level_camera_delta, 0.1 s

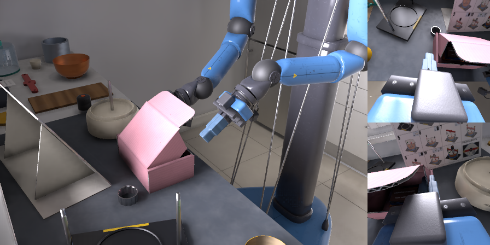R -127 515 952, -82 24 -52, -54 -2 84, 7. L 55 468 775, -70 61 -36, -44 1 90, 0. Base. Camera 1421, 0 48 87, 100 1 0

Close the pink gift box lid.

R500500500500500500493 L485487480504521487500 B500500500
